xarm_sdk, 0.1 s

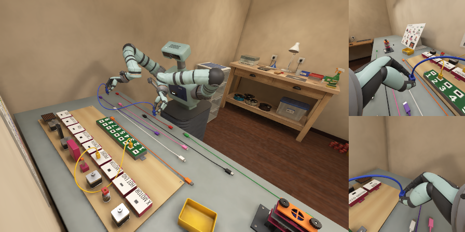R 640 -163 159, 65 0 -76, 9 -99 8, 4, tips 12 28 104, 13 51 105, 6 38 53. L 581 211 158, 65 0 -76, -8 -99 -8, 5, tips 13 -26 105, 14 -49 105, 6 -38 53. Base. Camera 1068 724 565, -67 -53 -51, -67 73 12
right.set_servo_cartesian([639.8, -162.7, 158.6, 173.9, -40.2, 9.0])
right.set_gripper_position(44)
right.move_thumb(11.6, 27.6, 103.9)
right.move_index(13.1, 50.7, 104.9)
right.move_middle(5.7, 38.0, 53.0)
left.set_servo_cartesian([580.8, 210.7, 158.0, -174.2, -40.5, -8.5])
left.set_gripper_position(52)
left.move_thumb(13.0, -25.7, 104.6)
left.move_index(13.7, -48.7, 105.4)
left.move_middle(5.6, -37.8, 53.1)
base.move(0.0, 0.0, 0.0)

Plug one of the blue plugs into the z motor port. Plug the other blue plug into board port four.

right.set_servo_cartesian([640.1, -147.8, 165.9, 179.1, -44.7, 1.5])
right.set_gripper_position(0)
right.move_thumb(14.1, 40.3, 100.1)
right.move_index(15.1, 37.8, 100.9)
right.move_middle(5.7, 38.0, 52.9)
left.set_servo_cartesian([577.4, 211.8, 163.9, -179.5, -44.3, -0.4])
left.set_gripper_position(0)
left.move_thumb(15.4, -41.8, 99.5)
left.move_index(16.0, -34.0, 99.4)
left.move_middle(5.6, -37.9, 53.0)
